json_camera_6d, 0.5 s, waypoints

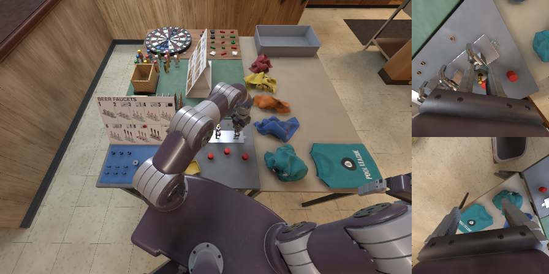R 553 194 531, 0 50 87, -91 -37 21, 94. L 182 -54 959, 0 50 87, 65 66 -38, 29. Base. Head 25 60. Camera 918, 0 -50 -87
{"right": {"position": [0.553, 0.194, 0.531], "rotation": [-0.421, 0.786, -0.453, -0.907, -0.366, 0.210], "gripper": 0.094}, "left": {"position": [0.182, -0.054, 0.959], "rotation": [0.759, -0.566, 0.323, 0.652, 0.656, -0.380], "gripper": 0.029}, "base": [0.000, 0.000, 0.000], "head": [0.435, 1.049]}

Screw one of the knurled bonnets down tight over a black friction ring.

{"right": {"position": [0.553, 0.194, 0.531], "rotation": [-0.421, 0.786, -0.452, -0.907, -0.365, 0.211], "gripper": 0.094}, "left": {"position": [0.182, -0.055, 0.959], "rotation": [0.928, -0.326, 0.181, 0.373, 0.806, -0.460], "gripper": 0.044}, "base": [0.000, 0.000, 0.000], "head": [0.435, 1.048]}
